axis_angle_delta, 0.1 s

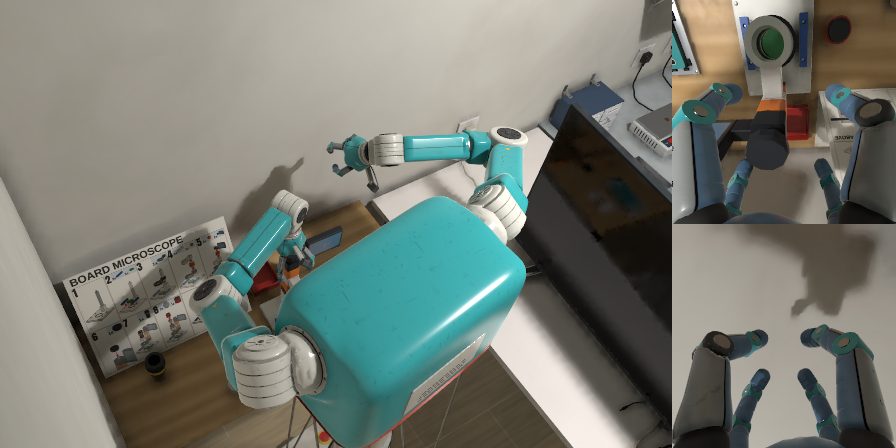R 488 -285 1171, 71 0 -70, 56 60 57, 44, tips 0 -29 123, 29 0 123, 0 29 123, -29 0 123. L 399 -52 1008, 0 -1 -100, -55 83 -1, 98, tips 0 56 123, 55 0 123, 0 -56 123, -55 0 123. Base. Camera -352 557 2414, 43 -44 -79, -64 -77 8

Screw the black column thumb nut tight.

right position: 0.0 0.0 0.0; gripper: 4.4; thumb: 0.0 0.0 0.0; index: 0.0 0.0 0.0; middle: 0.0 0.1 0.0; ring: 0.0 0.0 0.0
left position: -0.6 0.9 0.1; gripper: 9.8; thumb: 0.0 -0.1 0.0; index: 0.0 0.0 0.0; middle: 0.0 0.0 0.0; ring: 0.0 0.0 0.0
base: 0.0 0.0 0.0
